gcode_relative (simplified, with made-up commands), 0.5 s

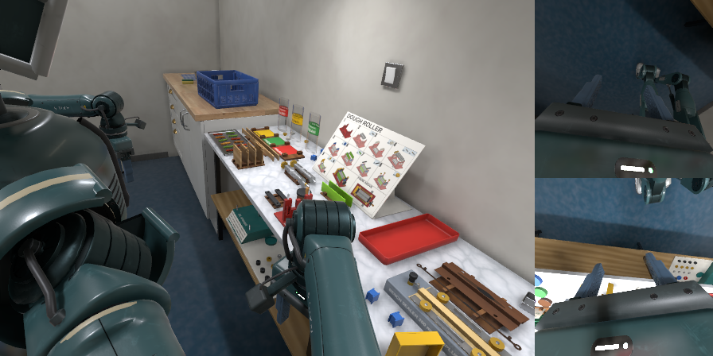R 269 -346 179, 1 1 -100, 0 100 1, 74. L 271 351 179, 0 0 -100, 0 -100 0, 74. Base. Camera 24 -488 597, 63 61 -48, 71 -70 4

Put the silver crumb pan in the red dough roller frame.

M100 (base) 32.1 -50.1 9.5
